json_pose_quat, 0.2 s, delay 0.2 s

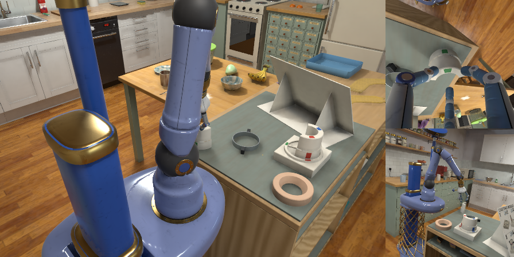R 358 223 138, 18 24 -95, 14 95 26, 50, tips 0 -33 147, 29 17 147, -29 16 147. Base. Camera -309 -431 716, 59 60 -55, 71 -71 -1
{"arm": {"position": [0.358, 0.223, 0.138], "rotation": [0.083, 0.083, 0.985, 0.127], "gripper": 0.050, "thumb": [0.000, -0.033, 0.147], "index": [0.029, 0.017, 0.147], "middle": [-0.029, 0.016, 0.147]}, "base": [0.000, 0.000, 0.000]}

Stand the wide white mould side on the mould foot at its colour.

{"arm": {"position": [0.361, 0.224, 0.103], "gripper": 0.047, "thumb": [0.000, -0.030, 0.147], "index": [0.027, 0.016, 0.147], "middle": [-0.026, 0.014, 0.147]}}
